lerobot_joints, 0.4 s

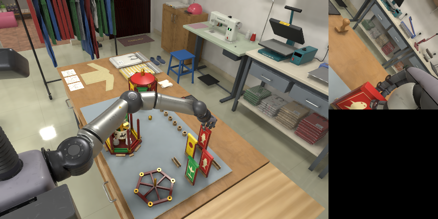R joints 109 57 -85 64 -85 45 140, 99 -774 187, 0 0 -100, 1 -100 0, 7, tips 12 27 104, 21 46 106, 5 48 105, -8 34 52. Torso joints 832. Base. Camera -423 -147 931, 64 -44 -63, -53 -84 5
{"j1.pos": 109.2, "j2.pos": 56.6, "j3.pos": -85.0, "j4.pos": 63.8, "j5.pos": -85.5, "j6.pos": 44.9, "j7.pos": 139.9, "grip.pos": 9, "thumb_x.pos": 12.1, "thumb_y.pos": 26.8, "thumb_z.pos": 104.3, "index_x.pos": 20.6, "index_y.pos": 46.1, "index_z.pos": 106.0, "middle_x.pos": 4.7, "middle_y.pos": 47.6, "middle_z.pos": 104.9, "ring_x.pos": -8.2, "ring_y.pos": 33.7, "ring_z.pos": 52.1, "t1.pos": 831.7, "forward.pos": 0.0, "left.pos": 0.0, "turn_left.pos": 0.0}

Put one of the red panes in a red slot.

{"j1.pos": 122.4, "j2.pos": 44.0, "j3.pos": -96.2, "j4.pos": 76.4, "j5.pos": -83.3, "j6.pos": 59.2, "j7.pos": 116.6, "grip.pos": 0, "thumb_x.pos": 14.9, "thumb_y.pos": 38.8, "thumb_z.pos": 101.3, "index_x.pos": 18.5, "index_y.pos": 38.1, "index_z.pos": 103.0, "middle_x.pos": 4.4, "middle_y.pos": 43.2, "middle_z.pos": 102.9, "ring_x.pos": -8.2, "ring_y.pos": 33.7, "ring_z.pos": 49.8, "t1.pos": 831.4, "forward.pos": 0.2, "left.pos": 0.0, "turn_left.pos": 0.0}
